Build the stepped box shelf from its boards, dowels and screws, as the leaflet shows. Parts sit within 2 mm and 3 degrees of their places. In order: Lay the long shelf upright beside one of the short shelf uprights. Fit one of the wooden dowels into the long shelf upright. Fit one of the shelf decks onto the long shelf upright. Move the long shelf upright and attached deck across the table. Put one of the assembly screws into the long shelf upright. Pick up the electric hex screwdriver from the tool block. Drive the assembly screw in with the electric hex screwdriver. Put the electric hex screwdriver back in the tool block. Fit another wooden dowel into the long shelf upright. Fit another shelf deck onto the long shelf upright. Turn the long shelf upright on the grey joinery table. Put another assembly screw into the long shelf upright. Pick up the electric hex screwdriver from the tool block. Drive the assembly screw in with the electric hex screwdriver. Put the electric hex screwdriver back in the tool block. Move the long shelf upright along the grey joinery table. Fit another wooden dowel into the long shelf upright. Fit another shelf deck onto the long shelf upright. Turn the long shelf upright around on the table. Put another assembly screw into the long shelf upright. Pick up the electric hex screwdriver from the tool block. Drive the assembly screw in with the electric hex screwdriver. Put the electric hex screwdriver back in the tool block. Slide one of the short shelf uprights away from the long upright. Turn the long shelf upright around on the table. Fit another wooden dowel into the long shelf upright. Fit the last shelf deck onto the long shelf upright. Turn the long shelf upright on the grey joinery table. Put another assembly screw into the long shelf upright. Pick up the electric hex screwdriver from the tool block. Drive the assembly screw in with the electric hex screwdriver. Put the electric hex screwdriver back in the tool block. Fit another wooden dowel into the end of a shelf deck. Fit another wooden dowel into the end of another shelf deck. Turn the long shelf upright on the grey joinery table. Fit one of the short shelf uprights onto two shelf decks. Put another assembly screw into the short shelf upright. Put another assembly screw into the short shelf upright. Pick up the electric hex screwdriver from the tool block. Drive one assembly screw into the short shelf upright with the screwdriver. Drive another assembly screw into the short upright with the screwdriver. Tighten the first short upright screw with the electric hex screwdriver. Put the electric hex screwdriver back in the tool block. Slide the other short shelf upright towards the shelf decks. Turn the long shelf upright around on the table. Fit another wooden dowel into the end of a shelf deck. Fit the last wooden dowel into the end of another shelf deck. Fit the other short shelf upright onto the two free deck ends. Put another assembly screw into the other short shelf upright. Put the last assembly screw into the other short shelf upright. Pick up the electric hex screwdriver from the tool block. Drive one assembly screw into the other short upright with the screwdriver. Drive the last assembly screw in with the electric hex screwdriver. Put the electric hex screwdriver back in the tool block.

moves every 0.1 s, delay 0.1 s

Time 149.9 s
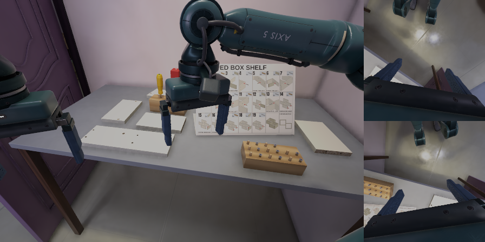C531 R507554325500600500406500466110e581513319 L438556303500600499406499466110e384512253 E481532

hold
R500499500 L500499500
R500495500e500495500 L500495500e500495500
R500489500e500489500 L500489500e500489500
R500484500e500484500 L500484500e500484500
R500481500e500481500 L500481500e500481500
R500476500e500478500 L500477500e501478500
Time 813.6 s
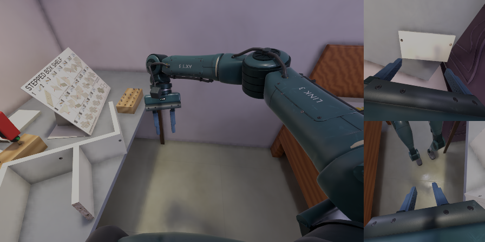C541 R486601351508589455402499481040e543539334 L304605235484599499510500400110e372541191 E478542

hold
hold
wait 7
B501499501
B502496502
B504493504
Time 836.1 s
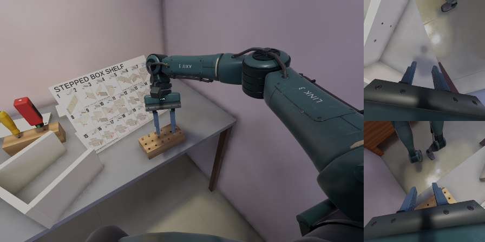C541 R486601351508589455402499481040e541539336 L349602267503600500500500400040e373545193 E478542

B519473583
B519472583
B519472583
B518473581
B518474579
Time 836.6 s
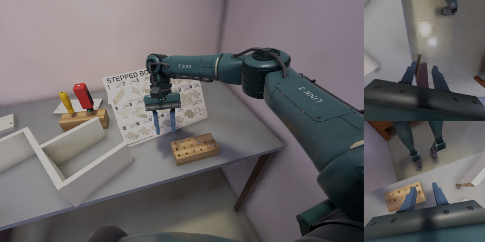C541 R486601351508589455402499481040e543539334 L349602267503600500500500400040e371545195 E478542

B517475577
B517476573
B516477569
B514478564
B512480558
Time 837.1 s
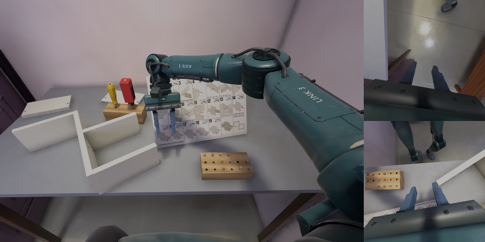C541 R486601351508589455402499481040e541539336 L349602267503600500500500400040e372545193 E478542

B511482552
B510485546
B508487538
B506490530
B505492523
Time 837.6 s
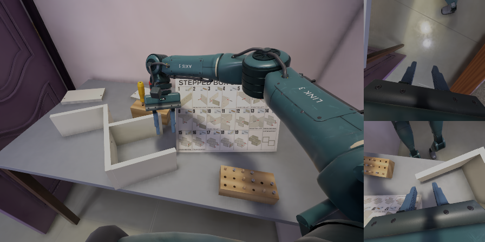C541 R486601351508589455402499481040e543539334 L349602267503600500500500400040e371545195 E478542

B503495515
B501497507
hold
hold
hold
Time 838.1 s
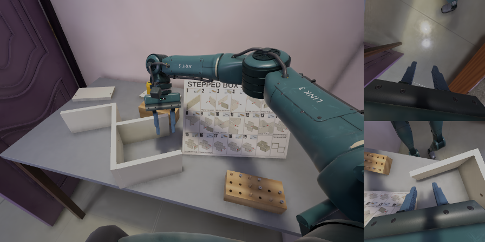C541 R486601351508589455402499481040e543539334 L349602267503600500500500400040e371545196 E478542

hold
L515498507503500496483
L532496516507500491500
L545495522510500486500
L554493526511500484500
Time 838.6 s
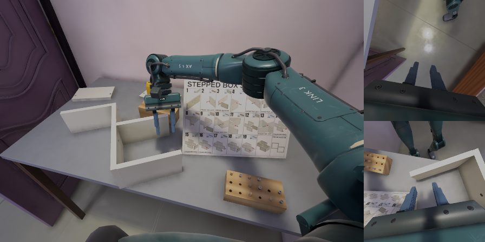C541 R486601351508589455402499481040e543539334 L358601272511599507500507400025e371545195 E478542

L558491527510500483500
L559490526509500482500
L559490525508500482500
L559489524507500482500
L559489523506500483500
